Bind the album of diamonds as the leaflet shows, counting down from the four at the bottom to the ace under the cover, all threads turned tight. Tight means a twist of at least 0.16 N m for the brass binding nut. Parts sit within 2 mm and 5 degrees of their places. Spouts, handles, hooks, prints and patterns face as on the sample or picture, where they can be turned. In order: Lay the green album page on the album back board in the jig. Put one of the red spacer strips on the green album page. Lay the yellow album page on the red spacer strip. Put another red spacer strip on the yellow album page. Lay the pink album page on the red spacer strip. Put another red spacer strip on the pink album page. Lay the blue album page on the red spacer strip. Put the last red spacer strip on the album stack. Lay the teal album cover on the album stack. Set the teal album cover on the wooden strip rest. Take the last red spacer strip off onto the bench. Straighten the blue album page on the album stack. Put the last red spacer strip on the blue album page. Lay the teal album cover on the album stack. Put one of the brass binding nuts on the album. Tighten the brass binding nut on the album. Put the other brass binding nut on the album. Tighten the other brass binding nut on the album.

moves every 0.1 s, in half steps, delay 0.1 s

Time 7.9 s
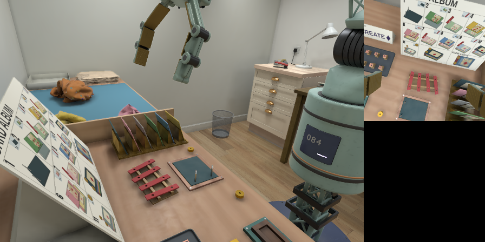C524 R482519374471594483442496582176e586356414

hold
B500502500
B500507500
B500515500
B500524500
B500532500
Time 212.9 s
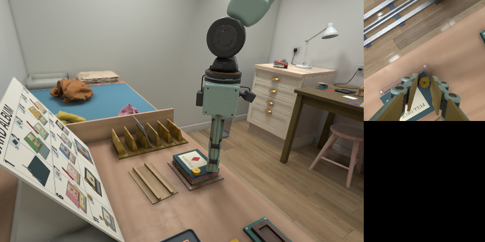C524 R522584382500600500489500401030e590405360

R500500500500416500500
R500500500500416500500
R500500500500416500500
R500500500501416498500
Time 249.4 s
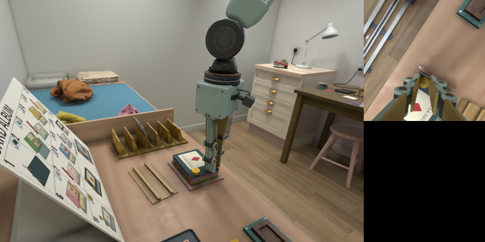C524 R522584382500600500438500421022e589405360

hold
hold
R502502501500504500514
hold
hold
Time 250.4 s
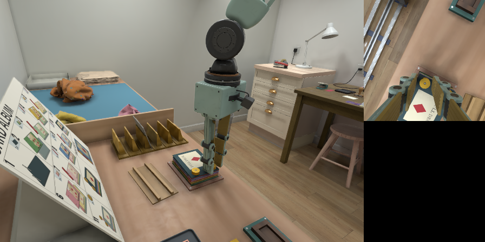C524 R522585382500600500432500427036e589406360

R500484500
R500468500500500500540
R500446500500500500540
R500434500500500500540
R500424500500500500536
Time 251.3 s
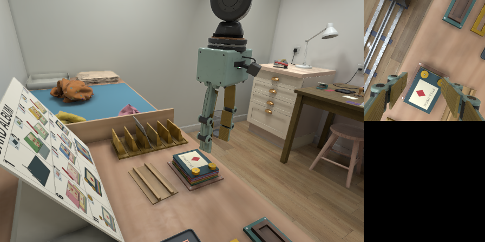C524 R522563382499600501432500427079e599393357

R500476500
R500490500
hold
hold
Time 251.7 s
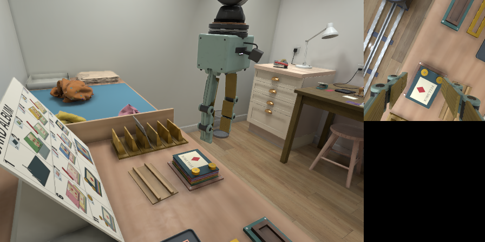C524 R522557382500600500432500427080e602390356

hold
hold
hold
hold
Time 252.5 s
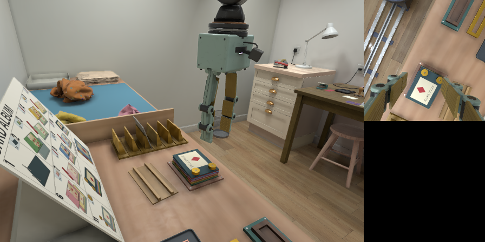C524 R522557382500600500432500427080e602390356

done
